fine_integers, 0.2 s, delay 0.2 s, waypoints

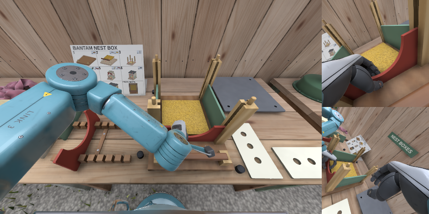R 356 -400 371, 21 14 -97, 80 55 25, 23, tips 15 28 124, 24 66 126, 6 66 126. L 368 -97 62, 7 -30 -95, -100 -3 -6, 16, tips 15 -31 124, 24 -63 126, 7 -63 125. Base. Head 0 48. Camera 153 0 495, 67 0 -74, 0 -100 0
35576,-40006,37051,14047,26546,3316,2266,1468,2803,12416,2402,6550,12564,646,6587,12566,36765,-9692,6203,21036,-20614,3870,1644,1536,-3115,12430,2385,-6252,12562,697,-6266,12528,0,0,0,6,8382

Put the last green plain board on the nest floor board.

35511,-39979,37031,14046,26545,3313,2290,1482,2732,12418,2304,6630,12563,649,6589,12570,36584,-8641,18497,21127,-20475,3791,1612,1592,-3222,12379,2418,-6210,12519,729,-6273,12525,11,-52,-4,3,8382
